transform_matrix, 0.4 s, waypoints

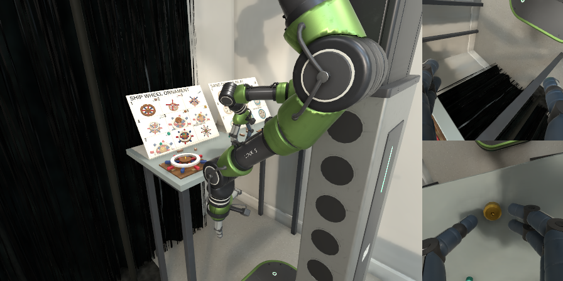R 385 -168 844, 0 0 -100, 14 99 0, 38, tips 0 -28 145, 12 27 147, -12 27 147. L 177 138 738, 34 -60 -72, -17 71 -68, 126, tips 0 75 145, 12 -74 147, -12 -74 147. Base. Camera -269 586 1225, 71 -62 -35, -67 -74 -4
right matrix: -0.990 0.143 0.000 0.385 0.143 0.990 0.000 -0.168 0.000 0.000 -1.000 0.844; gripper: 0.038; thumb: 0.000 -0.028 0.145; index: 0.012 0.027 0.147; middle: -0.012 0.027 0.147
left matrix: -0.924 -0.174 0.342 0.177 -0.357 0.713 -0.603 0.138 -0.139 -0.679 -0.721 0.738; gripper: 0.126; thumb: 0.000 0.075 0.145; index: 0.012 -0.074 0.147; middle: -0.012 -0.074 0.147
base: 0.000 0.000 0.000

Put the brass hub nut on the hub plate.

right matrix: -0.990 0.144 0.001 0.387 0.144 0.990 0.001 -0.168 -0.001 0.001 -1.000 0.815
left matrix: -0.924 -0.174 0.341 0.177 -0.357 0.713 -0.603 0.138 -0.138 -0.679 -0.721 0.738
